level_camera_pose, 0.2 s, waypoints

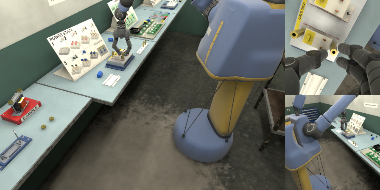R -124 650 1269, 1 100 0, 100 -1 3, 17, tips 0 -21 177, 15 19 178, -15 19 178. Base. Camera 1579, 2 63 77, 100 -3 0
R469663567501600500600499503017t500500500i500500500m500500500 B500500500

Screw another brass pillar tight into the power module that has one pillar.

R470663567501600500588499548017t500501500
